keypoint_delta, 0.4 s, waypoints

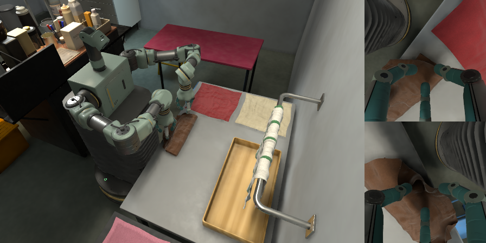R -124 946 811, 0 100 0, -15 0 99, 53, tips 0 -34 147, 30 17 147, -29 17 147. L -18 921 958, 0 100 0, 70 0 72, 34, tips 0 26 146, 21 -12 146, -21 -12 146. Base. Camera 1769, -3 73 68, 100 4 0

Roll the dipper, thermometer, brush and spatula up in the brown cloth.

R506499516500501505501501496t500500500i500500500m500500500 L519499504504500502498500496t500499500i501500500m499500500
